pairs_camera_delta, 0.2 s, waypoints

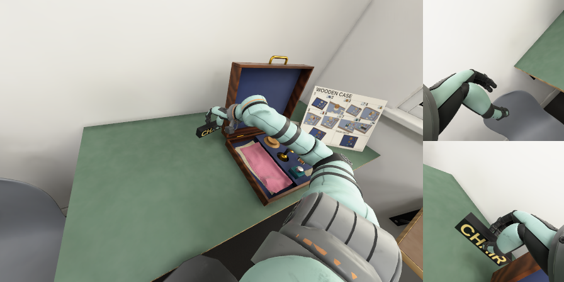R -1 -63 563, -35 52 78, -58 -77 26, 19, tips 13 23 104, 19 54 105, 4 55 105. L -483 112 126, -24 48 85, 28 87 -41, 49, tips 12 -8 105, 18 -70 105, 3 -70 105. Base. Head -41 35. Camera 506, 16 -69 -71

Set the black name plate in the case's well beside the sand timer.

R: position x=+53 y=+19 z=-3 rotation rx=+0.7 ry=+3.1 rz=+2.8 grip=-14 thumb thumb_x=+2 thumb_y=+24 thumb_z=-9 index index_x=-1 index_y=-16 index_z=-6 middle middle_x=-1 middle_y=-8 middle_z=-3 | L: position x=-1 y=+0 z=+1 rotation rx=+0.0 ry=+0.0 rz=-0.1 grip=+1 thumb thumb_x=+0 thumb_y=+1 thumb_z=+0 index index_x=+0 index_y=+0 index_z=+0 middle middle_x=+0 middle_y=+1 middle_z=+0 | base forward=+0 left=+0 turn_left=+0.0
